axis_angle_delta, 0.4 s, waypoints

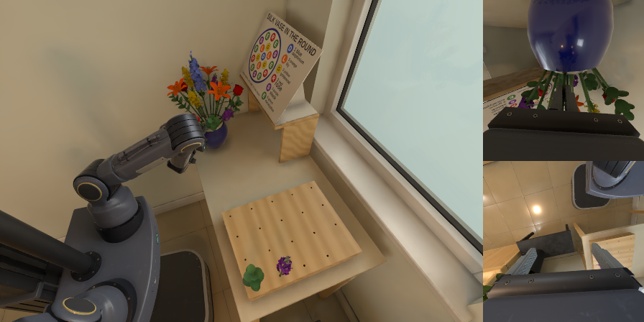R 283 -377 408, 0 0 -100, 0 100 0, 110. L 409 507 111, 58 81 6, -81 57 14, 5. Base. Camera 458 -298 806, 8 63 -77, 98 -20 -6

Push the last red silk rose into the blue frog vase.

right position: 0.0 0.1 0.0
left position: -0.2 -0.1 -0.2; rotation: -0.83 0.54 0.13 0.1; gripper: 2.4
base: 0.0 0.0 0.0
